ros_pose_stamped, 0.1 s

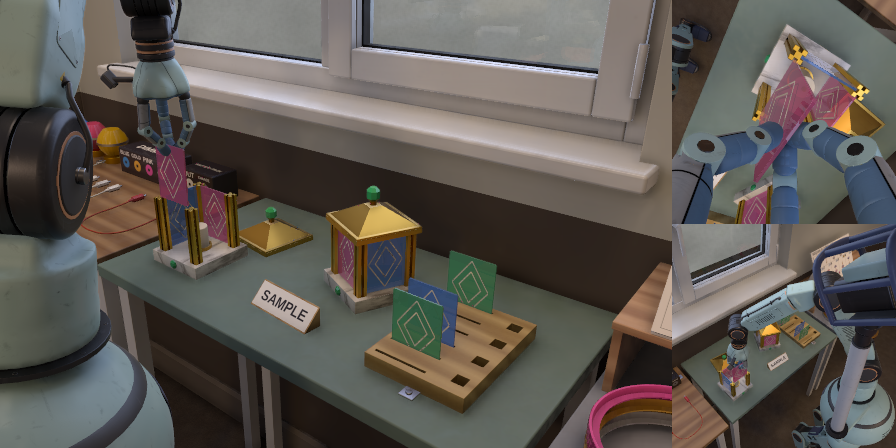R 367 324 229, 4 0 -100, 100 2 4, 1, tips 0 -9 146, 7 5 147, -7 5 147. Base. Camera -244 -575 547, 69 60 -41, 65 -76 -1
pose: {position: {x: 0.3667, y: 0.3239, z: 0.2292}, orientation: {x: 0.700, y: 0.714, z: 0.014, w: 0.014}}
gripper: {position: 0.0014}
thumb: {thumb_x: 0.0000, thumb_y: -0.0090, thumb_z: 0.1459}
index: {index_x: 0.0070, index_y: 0.0050, index_z: 0.1470}
middle: {middle_x: -0.0069, middle_y: 0.0048, middle_z: 0.1465}
base: {forward: 0.0000, left: 0.0000, turn_left: 0.000}

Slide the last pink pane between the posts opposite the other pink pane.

pose: {position: {x: 0.3668, y: 0.3240, z: 0.2242}, orientation: {x: 0.697, y: 0.716, z: 0.018, w: 0.017}}
gripper: {position: 0.0000}
thumb: {thumb_x: 0.0000, thumb_y: 0.0026, thumb_z: 0.1391}
index: {index_x: 0.0039, index_y: -0.0011, index_z: 0.1443}
middle: {middle_x: -0.0044, middle_y: -0.0021, middle_z: 0.1437}
base: {forward: -0.0001, left: 0.0000, turn_left: 0.000}
